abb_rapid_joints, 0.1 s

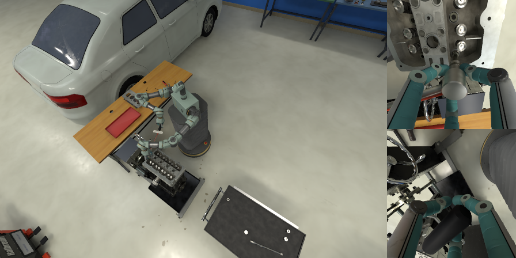R joints 101 24 -103 139 108 -100 12, 362 -78 910, 25 -1 -97, -68 71 -18, 12, tips 0 -8 145, 9 5 146, -11 20 149. L joints 93 21 -81 57 121 -118 -62, 661 191 976, 11 3 -99, 72 68 11, 15, tips 0 23 145, 12 -4 146, -9 -4 145. Torso joints 321. Base. Camera 551 1016 2515, -25 -43 -87, -78 62 -9
T_ROB_R: MoveAbsJ [100.6,24.0,-103.2,138.8,107.6,-100.5,12.3], vmax, fine, tool0;
T_ROB_R: g_MoveTo 11.7;
T_ROB_R: Set_thumb [0.0,-8.3,145.4];
T_ROB_R: Set_index [9.1,5.4,146.2];
T_ROB_R: Set_middle [-10.9,19.8,148.9];
T_ROB_L: MoveAbsJ [92.8,20.6,-80.9,56.7,120.7,-117.8,-61.8], vmax, fine, tool0;
T_ROB_L: g_MoveTo 14.5;
T_ROB_L: Set_thumb [0.0,23.3,145.1];
T_ROB_L: Set_index [12.2,-4.0,145.9];
T_ROB_L: Set_middle [-8.6,-4.2,145.0];
Set_torso [321.4];
Set_base [0.0,0.0,0.0];

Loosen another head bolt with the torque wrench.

T_ROB_R: MoveAbsJ [97.6,32.8,-100.0,135.3,107.5,-101.8,-3.9], vmax, fine, tool0;
T_ROB_R: g_MoveTo 0.0;
T_ROB_R: Set_thumb [0.0,-9.3,146.0];
T_ROB_R: Set_index [8.9,5.2,146.1];
T_ROB_R: Set_middle [-7.3,-2.0,144.4];
T_ROB_L: MoveAbsJ [93.0,19.7,-81.8,54.6,121.1,-117.5,-57.3], vmax, fine, tool0;
T_ROB_L: g_MoveTo 26.7;
T_ROB_L: Set_thumb [-1.0,-10.7,124.1];
T_ROB_L: Set_index [-12.3,19.2,122.6];
T_ROB_L: Set_middle [22.2,20.4,111.4];
Set_torso [323.7];
Set_base [0.0,0.1,0.0];
